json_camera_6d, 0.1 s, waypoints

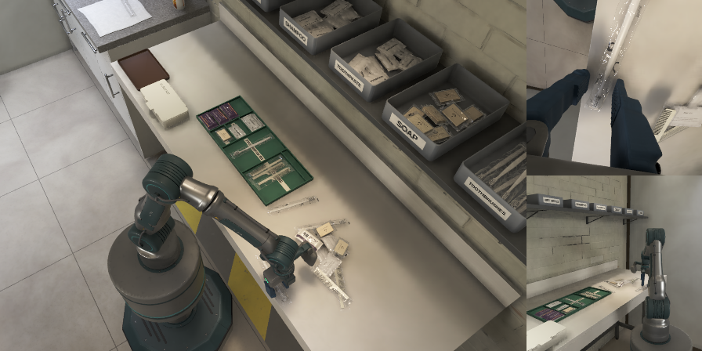R 67 355 1474, 5 55 83, 83 -49 27, 39. Base. Camera 1422, 0 -58 -81
{"arm": {"position": [0.067, 0.355, 1.474], "rotation": [-0.554, -0.676, 0.487, 0.831, -0.486, 0.271], "gripper": 0.039}, "base": [0.000, 0.000, 0.000]}

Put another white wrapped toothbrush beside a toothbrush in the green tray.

{"arm": {"position": [0.054, 0.336, 1.488], "rotation": [-0.553, -0.675, 0.488, 0.831, -0.486, 0.269], "gripper": 0.039}, "base": [0.000, 0.000, 0.000]}
